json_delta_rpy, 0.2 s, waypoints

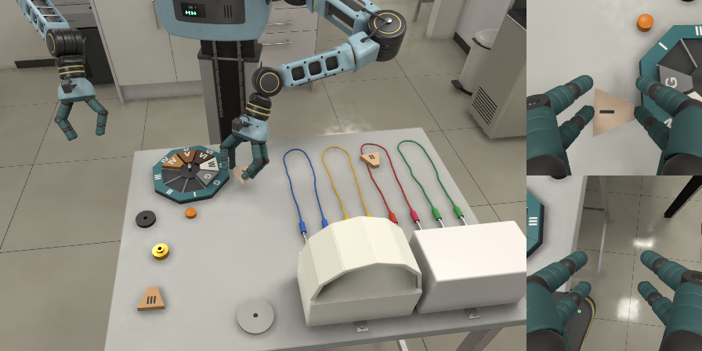R 441 -268 110, 52 21 -83, 36 -93 0, 52, tips 19 -34 131, 19 34 131, -19 34 131, -19 -34 131. L 485 134 68, 53 -25 -81, -42 -91 0, 41, tips 19 29 131, 19 -29 131, -19 -29 131, -19 29 131. Base. Camera 1199 296 786, -69 -10 -71, -13 99 -1

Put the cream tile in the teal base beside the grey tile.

{"right": {"position": {"x": -0.1, "y": -0.1, "z": -0.4}, "rotation": {"roll": -0.1, "pitch": -0.5, "yaw": 0.4}, "thumb": {"thumb_x": 0.0, "thumb_y": 0.3, "thumb_z": 0.0}, "index": {"index_x": 0.0, "index_y": 0.7, "index_z": 0.0}, "middle": {"middle_x": 0.0, "middle_y": -0.7, "middle_z": 0.1}, "ring": {"ring_x": 0.0, "ring_y": -0.1, "ring_z": 0.0}}, "left": {"position": {"x": 6.4, "y": -39.2, "z": 0.6}, "rotation": {"roll": 0.0, "pitch": 0.0, "yaw": -13.1}, "thumb": {"thumb_x": 0.0, "thumb_y": 0.2, "thumb_z": 0.0}, "index": {"index_x": 0.0, "index_y": -0.3, "index_z": 0.1}, "middle": {"middle_x": 0.0, "middle_y": 5.4, "middle_z": -1.0}, "ring": {"ring_x": 0.0, "ring_y": -5.4, "ring_z": -1.0}}, "base": {"forward": -0.2, "left": 0.3, "turn_left": 0.0}}
